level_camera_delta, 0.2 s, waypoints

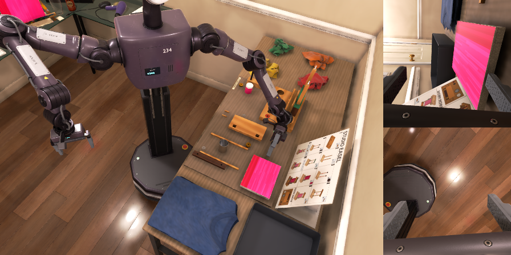R -436 906 574, 0 100 0, -95 0 -30, 110. L 444 1114 715, -46 19 -87, 9 98 17, 110. Base. Camera 2000, 3 80 61, 100 -3 0

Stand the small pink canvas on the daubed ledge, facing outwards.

R500500499500500500500 L495520490501500500500 B500500500
